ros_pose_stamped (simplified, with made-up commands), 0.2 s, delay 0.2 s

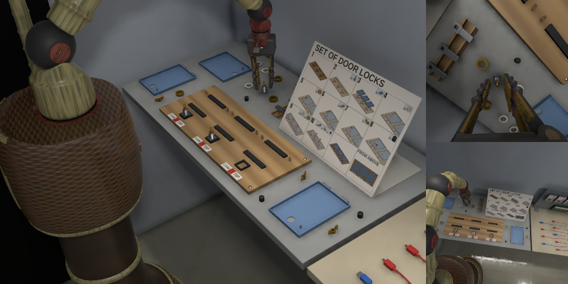R 693 207 864, 0 0 -100, -87 50 0, 32. Base. Camera 86 -1443 1959, 19 77 -61, 95 -31 -10
pose: {position: {x: 0.6927, y: 0.2068, z: 0.8639}, orientation: {x: -0.502, y: 0.865, z: -0.001, w: 0.002}}
gripper: {position: 0.0324}
base: {forward: 0.0000, left: 0.0000, turn_left: 0.000}

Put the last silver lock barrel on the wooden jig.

pose: {position: {x: 0.6928, y: 0.2074, z: 0.8544}, orientation: {x: -0.503, y: 0.864, z: -0.001, w: 0.001}}
